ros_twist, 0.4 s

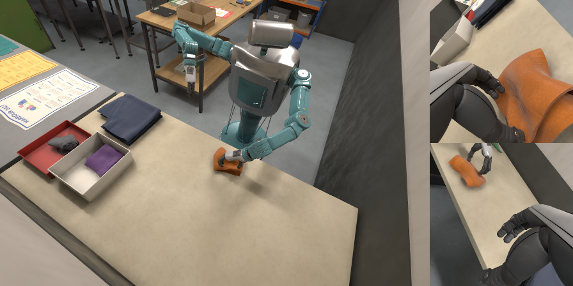R 489 -229 971, 3 2 -100, 84 54 3, 60, tips 15 9 124, 21 85 125, 4 84 125. L 696 162 842, 0 -1 -100, -38 92 -1, 66, tips 15 -6 125, 21 -87 125, 4 -87 125. Base. Camera 1210 332 1684, -55 -29 -79, -55 83 7

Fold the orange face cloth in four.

right_twist: {linear: {x: 0.000, y: 0.000, z: 0.000}, angular: {x: 0.00, y: 0.00, z: 0.00}}
right_gripper: {position: 0.060}
right_thumb: {thumb_x: 0.000, thumb_y: 0.000, thumb_z: 0.000}
right_index: {index_x: 0.000, index_y: 0.000, index_z: 0.000}
right_middle: {middle_x: 0.000, middle_y: 0.000, middle_z: 0.000}
left_twist: {linear: {x: 0.000, y: 0.000, z: -0.021}, angular: {x: 0.00, y: 0.00, z: 0.00}}
left_gripper: {position: 0.066}
left_thumb: {thumb_x: 0.000, thumb_y: 0.000, thumb_z: 0.000}
left_index: {index_x: 0.000, index_y: 0.000, index_z: 0.000}
left_middle: {middle_x: 0.000, middle_y: 0.000, middle_z: 0.000}
cmd_vel: {linear: {x: 0.000, y: 0.000}, angular: {z: 0.000}}
